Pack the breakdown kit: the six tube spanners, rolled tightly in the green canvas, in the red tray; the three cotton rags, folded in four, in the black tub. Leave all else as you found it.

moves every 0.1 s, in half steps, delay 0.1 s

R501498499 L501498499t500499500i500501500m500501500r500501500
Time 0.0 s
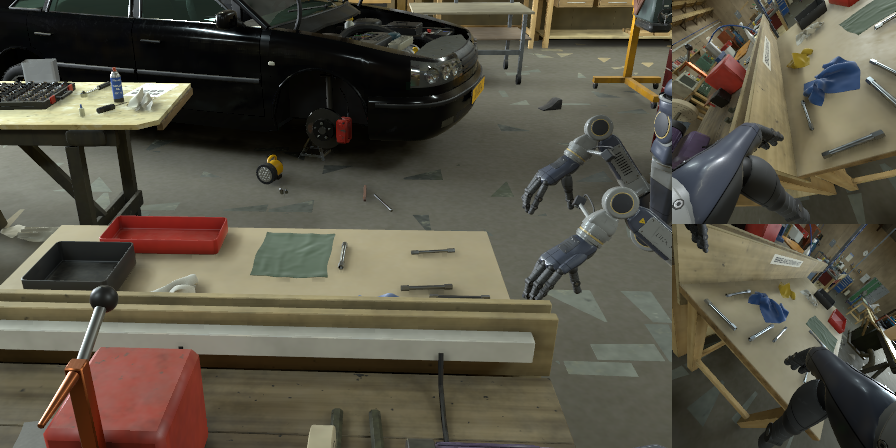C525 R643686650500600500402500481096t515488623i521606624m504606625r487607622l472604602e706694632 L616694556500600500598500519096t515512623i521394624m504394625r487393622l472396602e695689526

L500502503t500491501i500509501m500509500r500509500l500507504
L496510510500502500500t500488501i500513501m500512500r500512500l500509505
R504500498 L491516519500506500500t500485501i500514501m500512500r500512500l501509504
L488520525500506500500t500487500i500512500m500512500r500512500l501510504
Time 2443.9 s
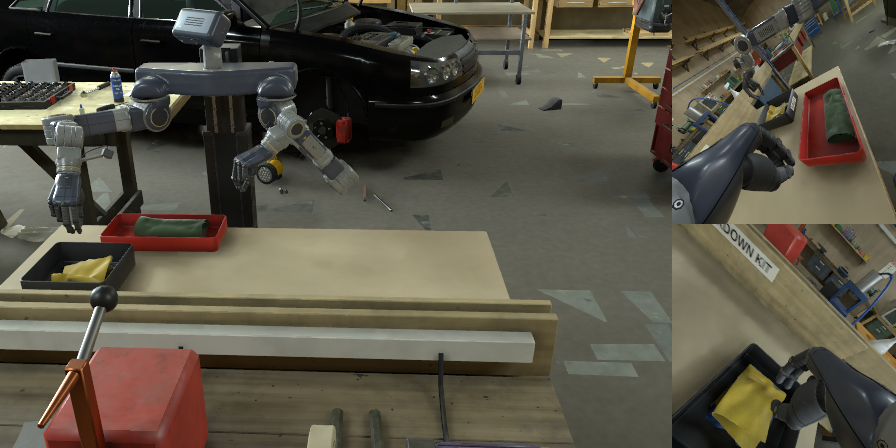C525 R327694647500600503506503400023t515528624i524566625m506565626r490541566l479540559e288655740 L430692709481598492590521537000t516457624i524447625m506449625r490459560l478460555e504703755

R502490510t500491500i500509500m500509500 L502494504t500502500i500497501m501497501r500500501
R504480520t500483500i500517500m500517500 L503490506501498499500t499523503i502478504m502476504r500500502l500500502
R505470527497498500500t500477500i500524500m500524500 L503486508500498497500t500547501i502462503m501457503r500499503
R505464530t500474500i500525500m500526500 L505482510500498497500t500550498i501456498m499457500r500499503
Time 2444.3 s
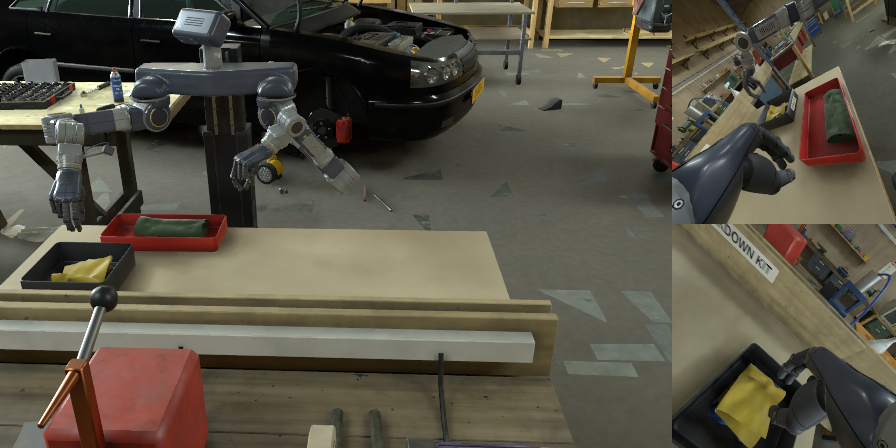C525 R327690651500600503507503400055t515512624i524582626m506582626r490541566l479540559e286653743 L430690710482598492590520538037t515478627i526425629m508426629r490459562l478460556e505701754

R504464534497498500500t500478499i500520499m500524499 L505480510t500534496i498469495m499472497r500500502l500500502
R507464534t500484498i500511499 L506480508501498499500m499484497
R507464534499498499500i500507499 L505480510501498499500m500492498r500501501
R506468535499496499500i500504499m500502500 L505480510501498499500r500501501l500501501
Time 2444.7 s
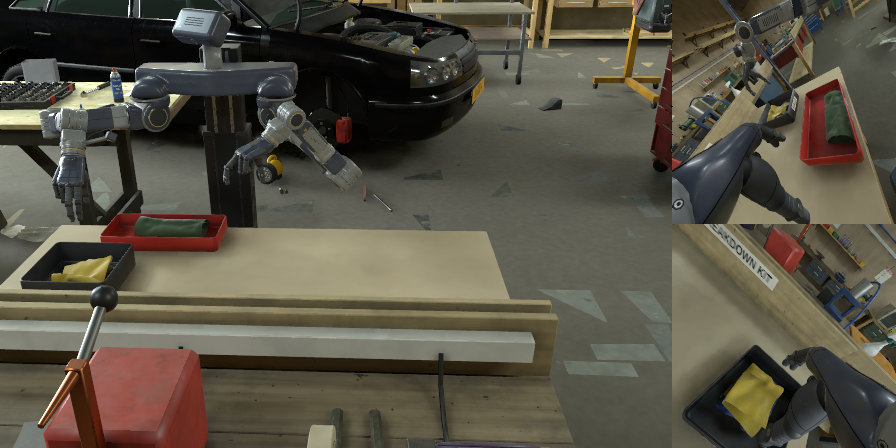C525 R328682657500600501508501400096t515489623i524603625m506606625r490541566l479540559e284651747 L431686711483598492590519540096t515512623i524396625m506395626r490459564l478460558e507697752

R506470538e488484522 L503482508500498497500e512476492
R506472541500498500500e488480525 L505482507500496497500r500501501l501501501
R509476544497496500500i500503499 L505482507501496499500
R509480544 L505484507
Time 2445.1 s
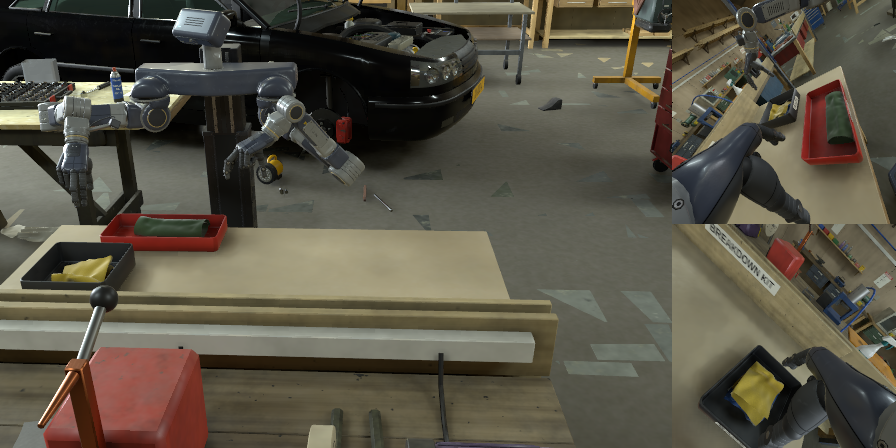C525 R330677666500600499511499401096t515488623i523602626m506606625r490541566l479540559e281648753 L432682713485599493589517542096t515512623i524396625m506394626r490460566l479461559e509693751

R507482545499496499500 L503486506501498499500
R507486545 L503486506
R509488546500496500500 L503486506501498499500
R508488548499496501500e488492530 L503486506501496499500
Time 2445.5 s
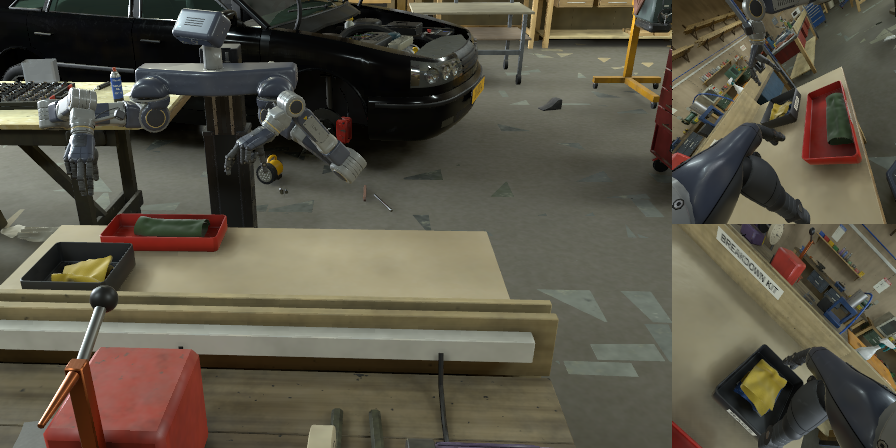C525 R332673675500600498513498401096t515488623i524604625m506606625r490541566l479540559e278648758 L433679714486599493589516543096t515512623i524396625m506394626r490460566l479461559e510689749

R508488548497496500500 L502486504
R509488546499496499500 L503484506499498499500
R509488546499496499500 L503484506500496497500
R509488546 L503486506
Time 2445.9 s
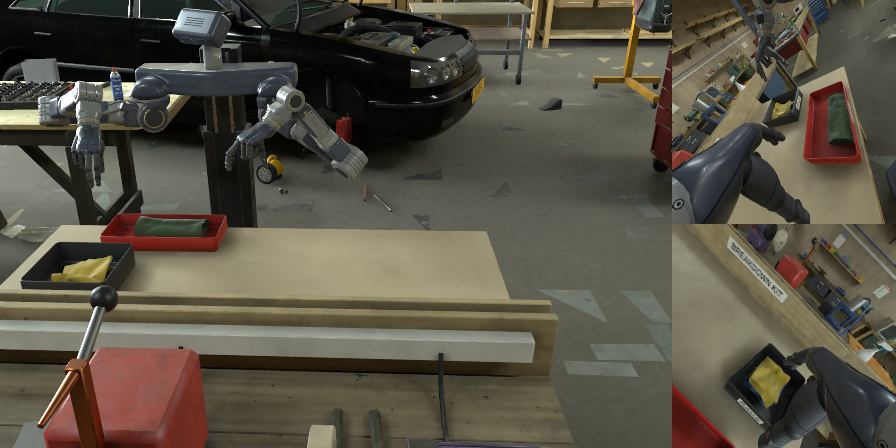C525 R333671685500600496516496401096t515488623i524604625m506606625r490541566l479540559e276647765 L433676714487599493588514546096t515512623i524396625m506394626r490460566l479461559e511686748

R507488545499496499500 L503486506500498500500
R506490541 L502488504500498500500
R504492531500498500500e496494519 L502492504
R504494520 L502494504500498500500
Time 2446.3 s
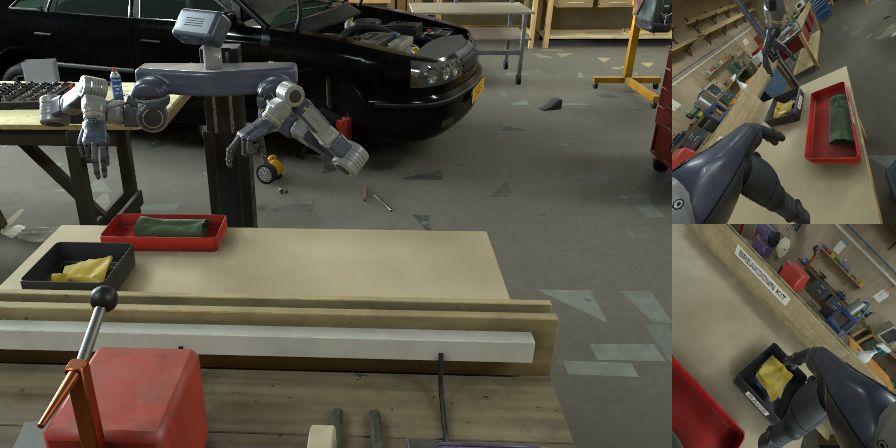C525 R334669693501600495518495402096t515488623i524604625m506606625r490541566l479540559e274648771 L434673715488599493587514547096t515512623i524396625m506394626r490460566l479461559e512684747

R503498511
hold
hold
hold
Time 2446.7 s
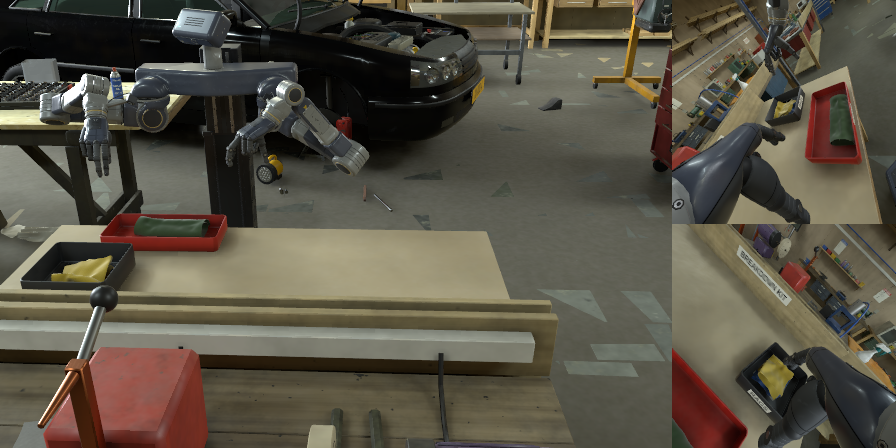C525 R335669695501600495518495402096t515488623i524604625m506606625r490541566l479540559e274647771 L434673715488599493587514548096t515512623i524396625m506394626r490460566l479461559e512683747

hold
hold
R501498501
hold
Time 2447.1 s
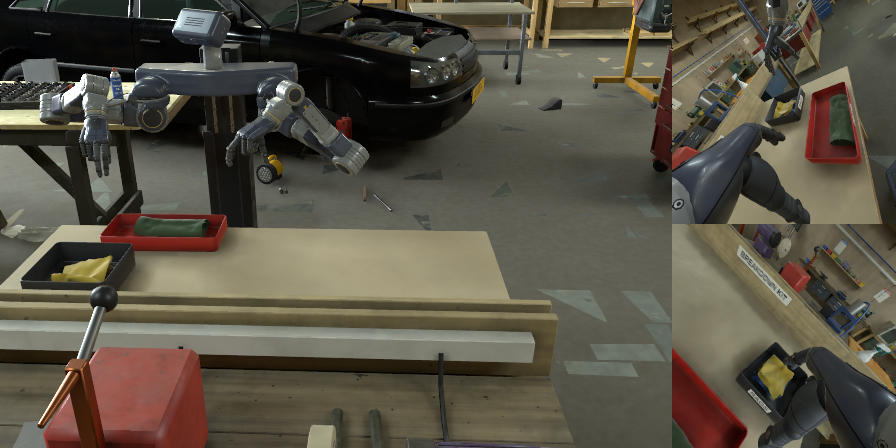C525 R335669694501600495518495402096t515488623i524604625m506606625r490541566l479540559e274647771 L434673715488599493587514548096t515512623i524396625m506394626r490460566l479461559e512683747

hold
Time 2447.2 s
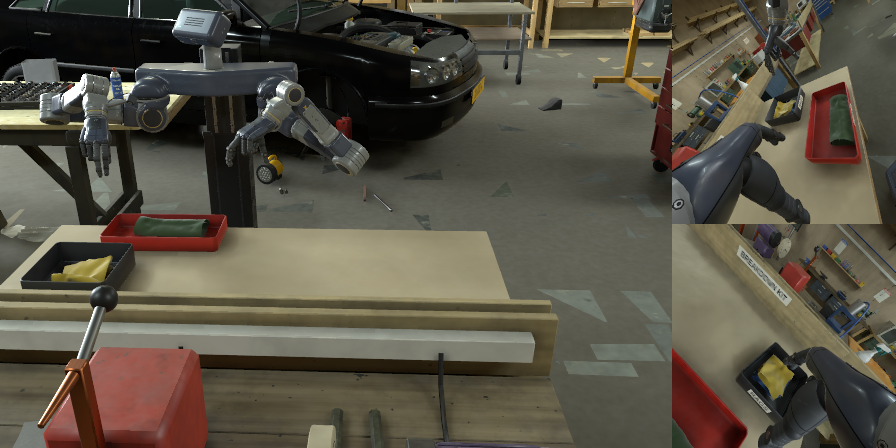C525 R335669694501600495518495402096t515488623i524604625m506606625r490541566l479540559e274647771 L434673715488599493587514548096t515512623i524396625m506394626r490460566l479461559e512683747

hold
hold
hold
hold
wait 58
done
